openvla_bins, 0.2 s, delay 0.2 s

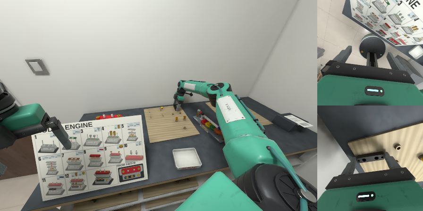R 155 8 951, -21 83 52, 14 55 -83, 85. L -294 120 254, 0 84 55, 85 -29 45, 110. Base. Head -32 33. Camera 557, 0 -84 -55

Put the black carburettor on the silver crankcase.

128 119 122 128 128 128 175 128 128 128 128 128 128 255 128 128 128 128 128
